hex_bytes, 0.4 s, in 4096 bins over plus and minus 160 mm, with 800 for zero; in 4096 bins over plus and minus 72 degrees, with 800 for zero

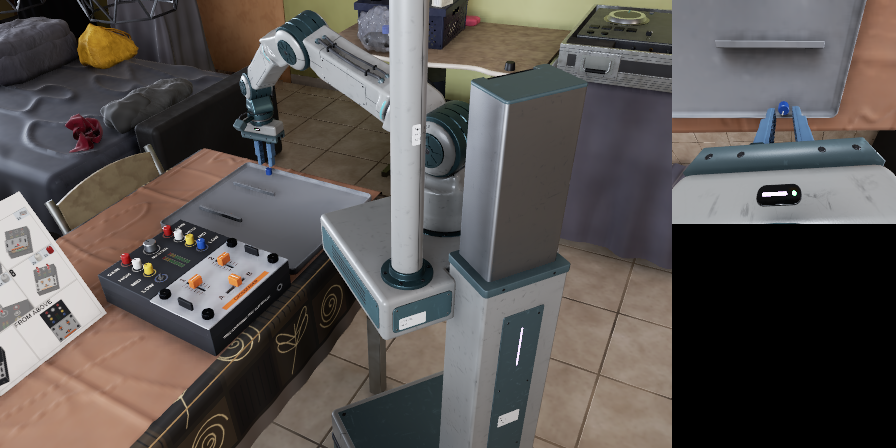R -242 789 1508, -1 100 0, -89 -1 45, 23. Base. Camera 842, -3 56 83, 100 6 0

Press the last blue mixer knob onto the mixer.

7F980388B800800800BB7800800800
